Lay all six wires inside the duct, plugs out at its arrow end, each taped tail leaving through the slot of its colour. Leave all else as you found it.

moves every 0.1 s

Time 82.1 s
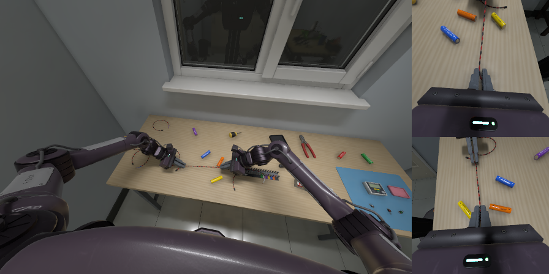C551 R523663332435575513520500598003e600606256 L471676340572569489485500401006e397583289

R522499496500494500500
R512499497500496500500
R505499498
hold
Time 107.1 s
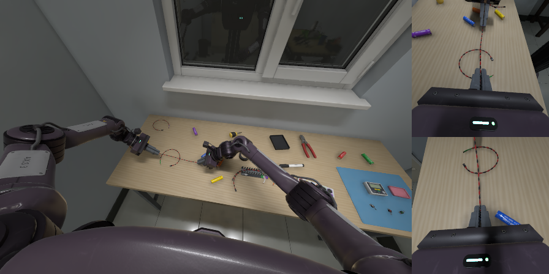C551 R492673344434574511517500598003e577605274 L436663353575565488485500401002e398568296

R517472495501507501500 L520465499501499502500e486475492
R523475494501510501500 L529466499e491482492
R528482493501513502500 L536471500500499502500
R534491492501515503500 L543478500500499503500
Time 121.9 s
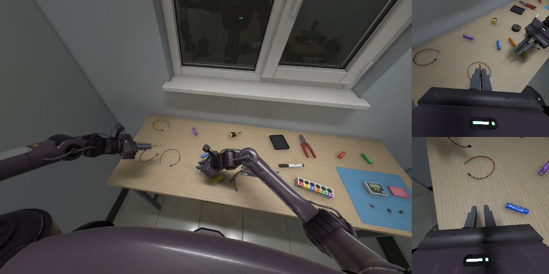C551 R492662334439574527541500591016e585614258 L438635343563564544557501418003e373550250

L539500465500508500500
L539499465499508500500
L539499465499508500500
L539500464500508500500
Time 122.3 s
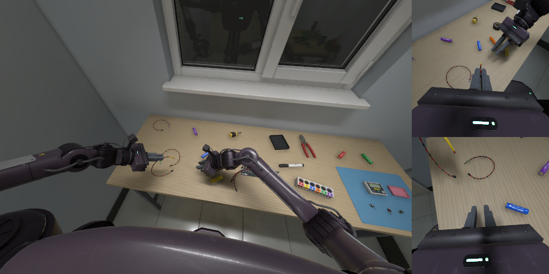C551 R492662334439574527541500591016e585614258 L455635328567565536547500412003e373549249

L540499464500507500500
L539499465500507500500
L536502469500508500500
L532506473500508500500
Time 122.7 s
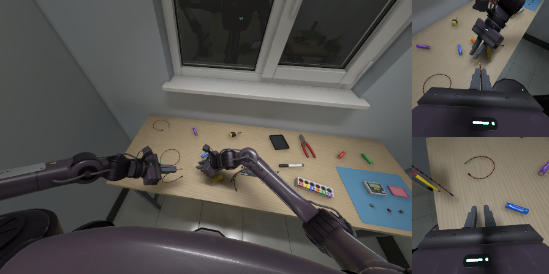C551 R492662334439574527541500591016e585614258 L471636314571565528536500407003e373551251

L526511482500507500500
L519516493500507500500
L509520507500507500500
L502524518500507500500e508514530
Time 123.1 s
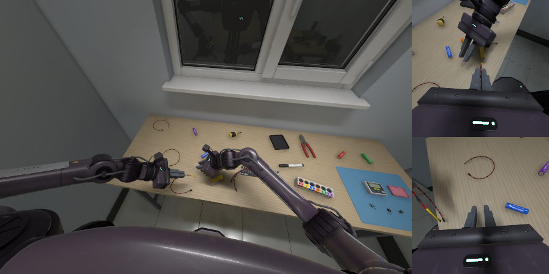C551 R492662334439574527541500591016e585614258 L478644314574564520526500403003e375557261

L498527527500506500500e511514531
R500500499 L495528533500504500500e513516530
R499502499500499500500 L494531532500503500500e515518529
R497504499 L493532534e517517529
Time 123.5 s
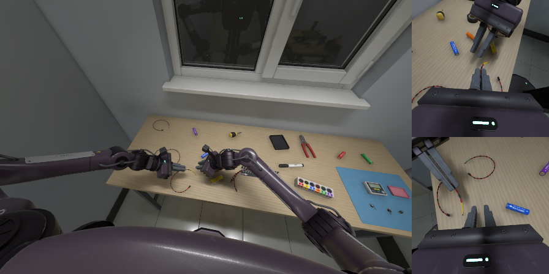C551 R491663334439574527540500592016e585614258 L475658328575564515520500402003e380564274

R496506501500498500500 L494533530
R494508501 L496532524
R493508501500498500500 L497529517
R494508501500497500500 L497523511
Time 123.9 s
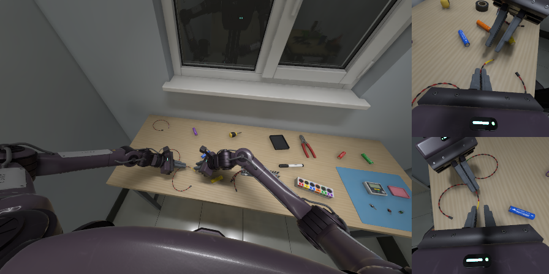C551 R489666334438575525538500593016e582614260 L473671337575564515520500402002e388571283

R496506501 L498516506
R497503500 L500510503
R499501499
L501500499
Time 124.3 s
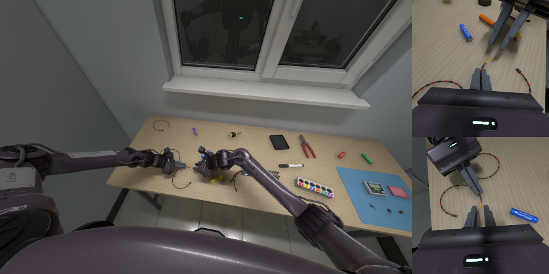C551 R487668335438575524536500593016e580614261 L473676340575564515520500402002e390575285

hold
hold
R493504503500499501500
R486509506
R483513507e479501508
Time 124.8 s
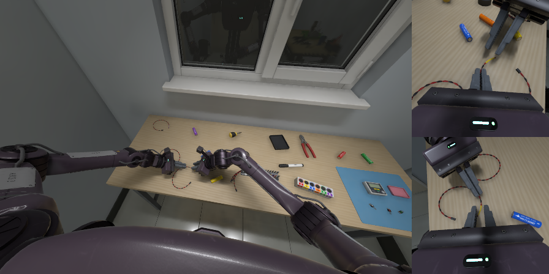C551 R484670337437574523535501594016e577614263 L473676340575564516520500402002e390575285

R484515507501500500495 L500499499500501500510
R490512504 L500499499500500500505
R497508501 L501499499
hold
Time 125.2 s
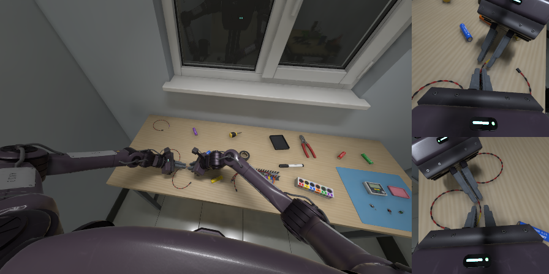C551 R479676339437574524535500594013e572614265 L473676340575564515520500402011e390575285

R501500499500500500496
R501500499500500500497
R501500499500500500497
hold
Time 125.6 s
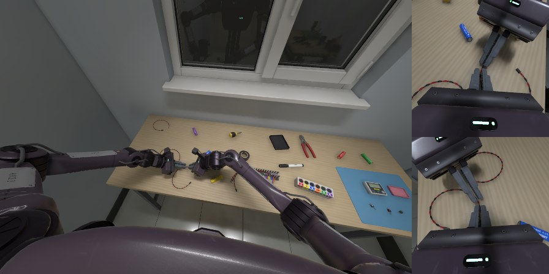C551 R479676339437574524535500594003e571614265 L473676340575564515520500402005e390575285

R501500499500500500497
hold
hold
R507497497500499500500 L501499499500502500500
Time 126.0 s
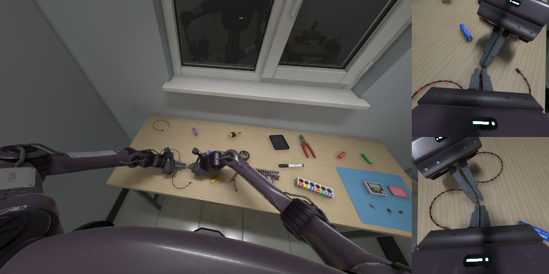C551 R479676339437574524535500594001e571614265 L473676340575564515520500402005e390575285

R515493496 L501499499500504500500
R526487495500497500505 L501499499500507501500
R536484493500496500500 L500499498500510501500
R542482493500495500500e528494494 L500499499500511500500
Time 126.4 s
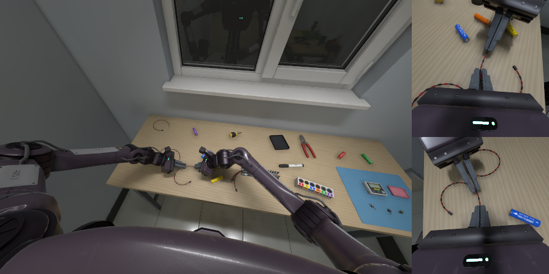C551 R490672337436574521531500595001e581613263 L473676340576565507510500400005e392574288

R544483491500495500500e527493493 L501499498500511500500
R545485491500495500500e528491493 L500499498500512500500
R546487491500495500500e527489494 L500499498500512500500
R545490492500495500500e525489494 L500499499500509500500
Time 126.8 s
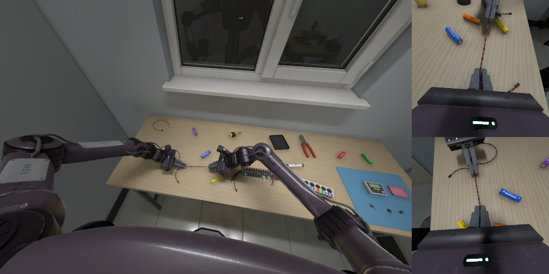C551 R509665334435574517524500597002e593609259 L473676339576564493492500400005e396574293

R544492492500495500500e522488494 L500499499500507500500
R539494492500495500500 L500500498500504501500
R532497493499495500500
R522499495
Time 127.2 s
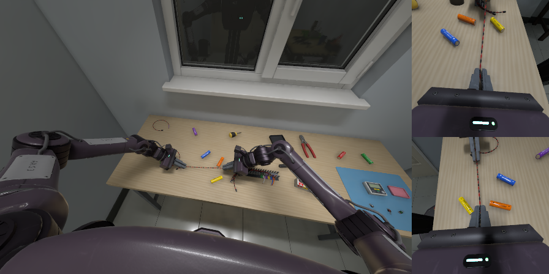C551 R526663331434574511517500599002e602604256 L472676339576565489485500401005e398573295

R512499497500498500500
R505499498
hold
hold
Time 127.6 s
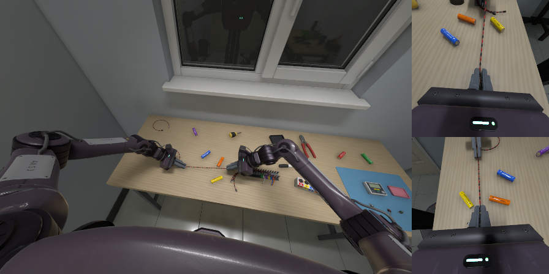C551 R529663330434574510515500599002e604603255 L472676339576565489485500401005e398573295

L501499499500501500497
hold
L500499499501500500500
L500499499501500500505
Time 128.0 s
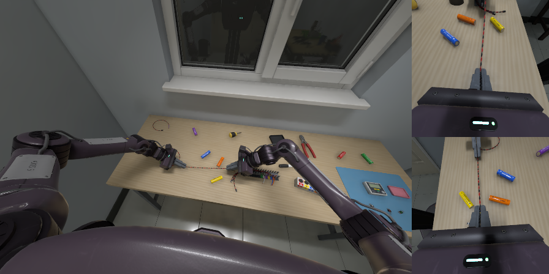C551 R529663330434574510515500599002e604603255 L472676339576565489485500401002e398573295

L500499499500500500505
hold
hold
L501500499500500500505
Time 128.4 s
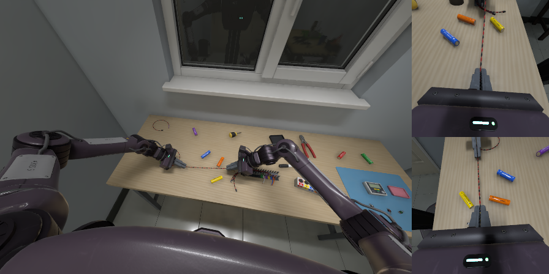C551 R529663330434574510515500599002e604603255 L472676339576564488485500401003e399573295

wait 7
L500500498
hold
hold
R504500498500503501500 L503496500
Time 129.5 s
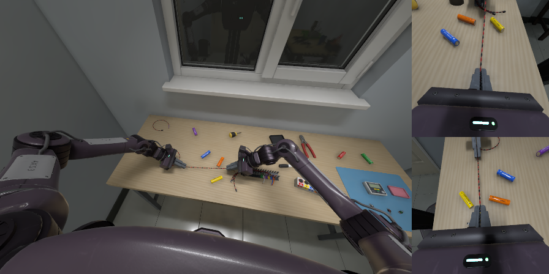C551 R529663330434574510515500599002e604603255 L472676339576564488485500401003e399574295

R508500498500506501500 L508490502500499501500
R514499497501510502500 L515482506501499502500
R518498497502514503500 L521476507501499503500
R521500497502516503500 L526472508501499503500
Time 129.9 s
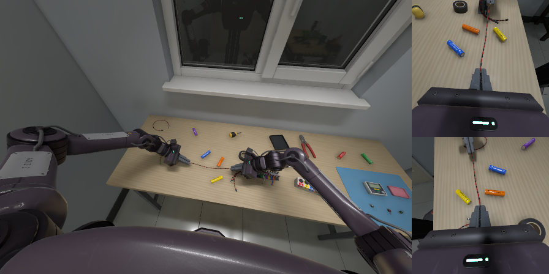C551 R536663330434572523533500595002e608604246 L480668342574567490486500401003e398570296

R523500498502517503500 L529470509500499503500
R523499498502518504500 L530470509500498504500
R522499497502518504500 L530470509500498504500
R522500497502518503500e505500469 L530470508501499503500
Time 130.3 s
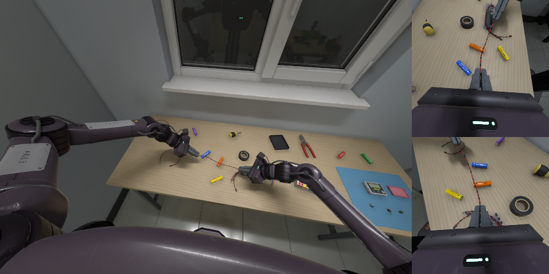C551 R546663329439568542557500582002e613603232 L493655347570571492489500401003e401565300

R522500497502518503500 L531470507501499503500
R522499497502517503500 L532472506500498503500
R523499497503517502500 L535472506500498503500
R523499497503518502500 L537475504501499503500
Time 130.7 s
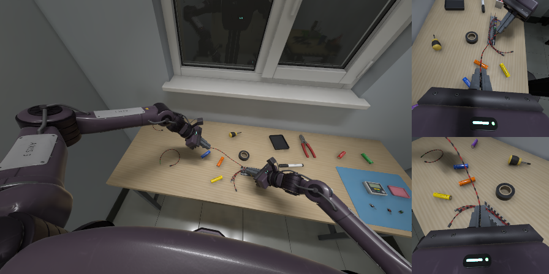C551 R556663328451564559577500564002e615601219 L508643350567574494491500400003e408561306

R522499497503518502500 L537476503501499503500
R522499497503518502500 L536479502500498503500
R522500497503518502500 L536481502500498503500
R522500497504518501500 L536484502501498504500
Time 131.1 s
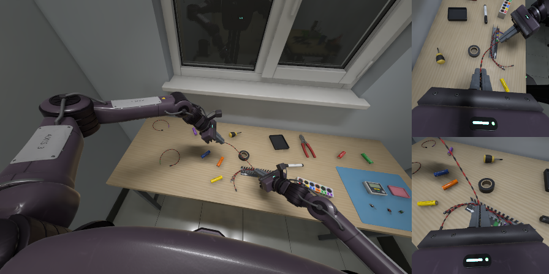C551 R566663327467559573591501540002e614599209 L524634352563578496494500400003e419558312

R521499497504518501500e489505480 L536487501501498504500
R522500496503518500500e487507482 L535489501501499503500
R522500496503518500500e486508485 L534491501500499503500
R521503497504518500500 L533495501500498503500
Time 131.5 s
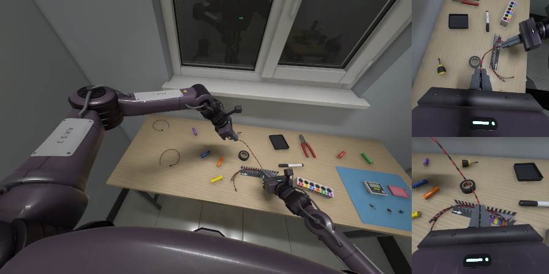C551 R575663326485556582598500517002e609601200 L538630352559581497495500400003e434555317

R521507497504517500500 L532499501501498503500
R520510496504517500500 L530505501501498503500
R518511496503515500500 L527508501500498503500
R514509497502512500500 L520507500
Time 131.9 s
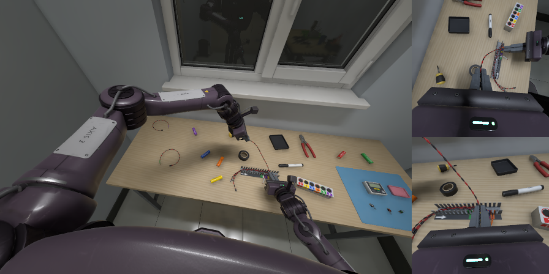C551 R585668325508551586600501490002e601606196 L554632353555584499498500400003e450556318

R508505498502508500500 L512504500501500501500
R502502499 L504502500
R499500499500501499500
hold
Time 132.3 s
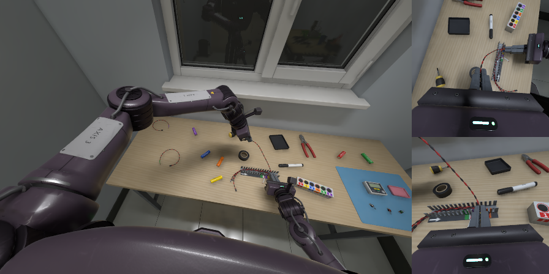C551 R587669325513550586599500485002e598608196 L556634354554584500498501400003e455556317

hold
hold
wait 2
R498499500 L497499499
hold
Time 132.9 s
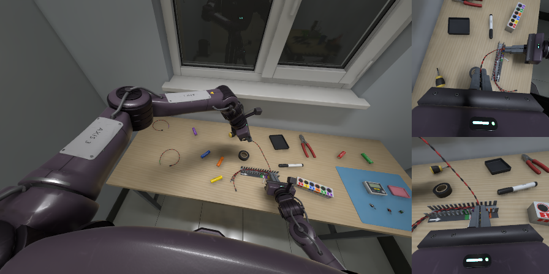C551 R587669325513550586599500485002e598608196 L556634354554584500498501400003e454556317

R498499499
hold
hold
R499500499
R499501498 L499501499
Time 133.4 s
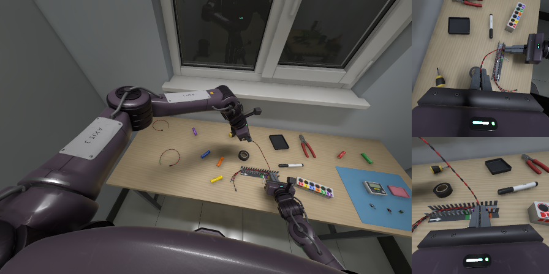C551 R586669325513550586599500485002e598608196 L555634354554584500498500400003e454556317

R499504498 L499503499
R499507498 L498504499
R499508498 L497504498
R499508499 L495506497
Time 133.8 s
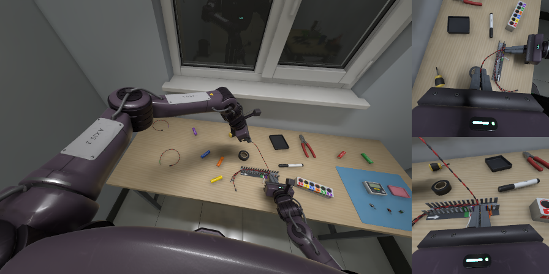C551 R586672324513550586599500485002e597609196 L555635354554584499498501400003e454557317

R499506499 L488510492500500499500
R499503499 L481514487
R498501499 L474518483500501498500
L470521479
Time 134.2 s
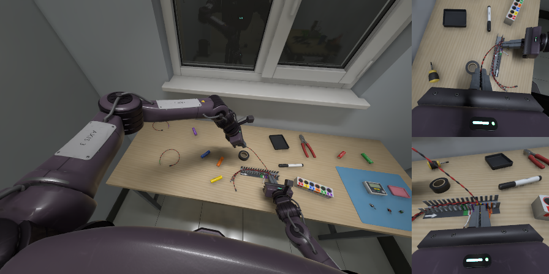C551 R586674324513550586599500485002e596610197 L548642349555583499498501400003e445561317

L470524478500501498500
L472527479499502498500e474510495
R500500499497500501500 L476529484499502498500e482512495
R500500499493500501500 L480531489
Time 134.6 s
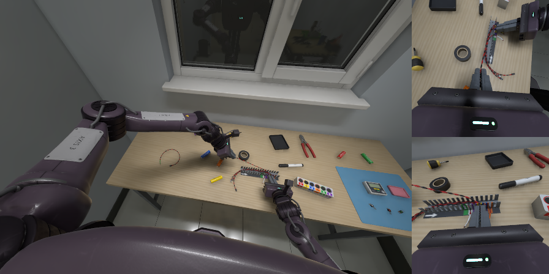C551 R587675324513552585599501485002e597610197 L537654341558582497496500400003e433566315

R499500499490499502500 L484532494500501499500
R499500499488499502500e506500507 L487531499500501498500
R499499498488500501500 L490527498500501498500
R498499498490500501500 L491522495
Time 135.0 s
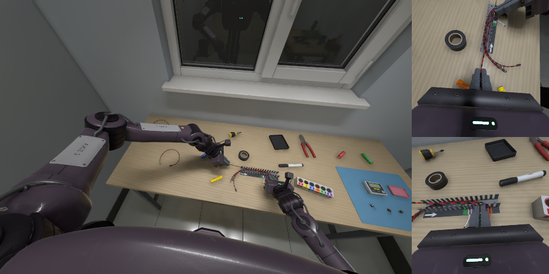C551 R586674324511565575599500485002e599609199 L531668338560580496494500400003e430573313

R499500498493500501505 L492518492
L493515490
L495510491
L496506494500498501500
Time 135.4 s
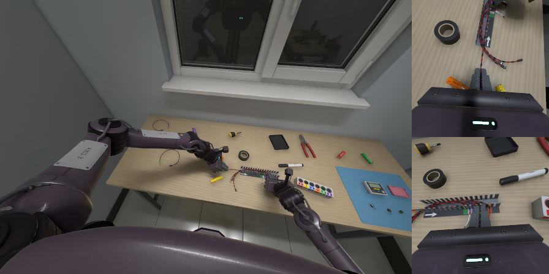C551 R586674324510569572599501485002e600609201 L530675335560580496494500400003e430577311

L497500496500493502500
L498495496500488504500
L500492495500485505500
L501491494500483505500
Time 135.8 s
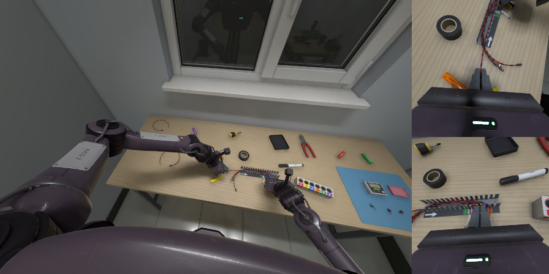C551 R587674324510569571599500485002e600609201 L531674333557582505509500400003e429578311

L501491493500482505500
L501493492499482504500
L502496491499482502500
L502498490500482501500
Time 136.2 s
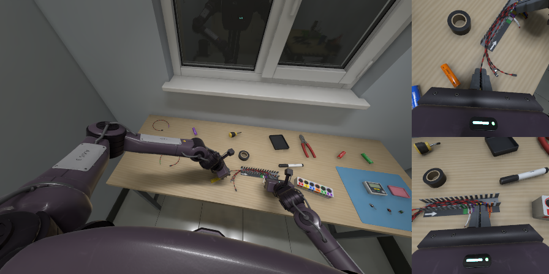C551 R587675324510569571599500485002e600609201 L531671330548585519537500407003e429580310

L502499489501482500500
L503502490502483498500
L503505491503484496500
L503507491504485495500
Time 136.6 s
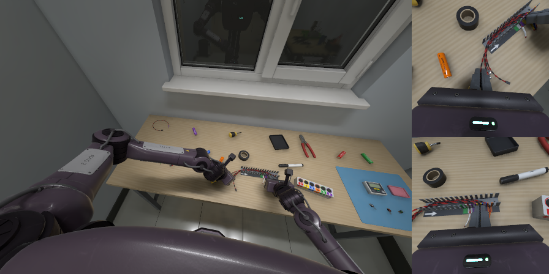C551 R586675324510569571599500485002e600609201 L533672326544584533560500420003e430585308

L502507493504488496500
R499499499 L501506495503492497500
L500503497501496498500
hold
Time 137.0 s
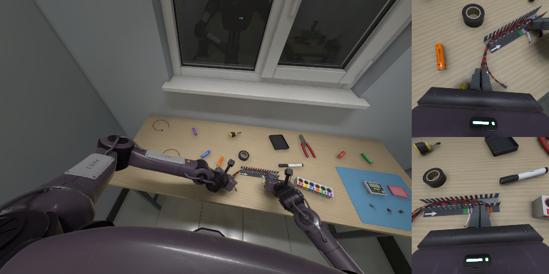C551 R587675324510569571599500485002e600609201 L534675324543580542570500429003e431590306

hold
hold
L499499500500500500513
R499499499500500500510 L499498500
R499498499500500500509 L499498499
